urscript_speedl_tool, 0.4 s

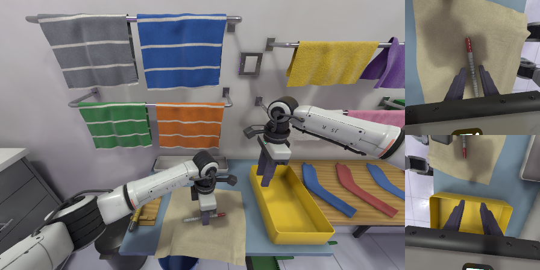R 214 414 378, 0 100 0, 1 0 100, 40. L 8 556 320, 0 100 0, 16 0 -99, 34. Base. Head 0 32. Camera 572, 0 53 85, 100 0 0

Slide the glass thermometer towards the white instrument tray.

speedl(in_tool([0.000, 0.000, 0.000, 0.00, 0.00, 0.00]), a=5) # right
rq_move(175) # right
speedl(in_tool([0.000, 0.000, 0.000, 0.00, 0.00, 0.00]), a=5) # left
rq_move(195) # left
set_base([0.000, 0.000, 0.000])
set_head([0.00, 0.00])
